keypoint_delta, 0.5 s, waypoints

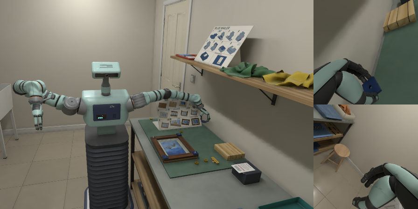R -573 481 969, 0 100 0, 33 0 -94, 33, tips 13 17 105, 20 62 105, 6 62 105. L 455 708 1680, -3 100 -8, -92 0 38, 29, tips 12 -17 104, 20 -58 106, 6 -60 104. Base. Camera 1635, 2 33 95, 100 -5 0

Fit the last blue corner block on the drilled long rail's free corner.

R500500499501501497498501505t500500499m500500500 L405493340513501504476501499t501487497i499507498m500504499 B500500500
